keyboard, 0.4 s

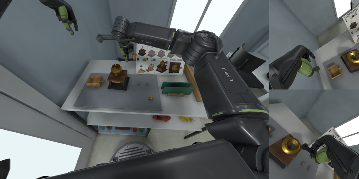R -51 322 505, 11 99 1, -6 -1 100, 10, tips 15 34 124, 23 58 126, 6 59 125, -10 43 56, -22 42 51. L -300 163 508, 0 100 -1, 0 -1 -100, 19, tips 15 -23 124, 15 -71 125, 6 -44 74, -10 -40 66, -21 -39 60. Base. Camera 559, 0 78 62, 100 0 0

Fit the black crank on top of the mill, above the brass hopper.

R> a30 f6 w2 q1 x10 L> a1 x1
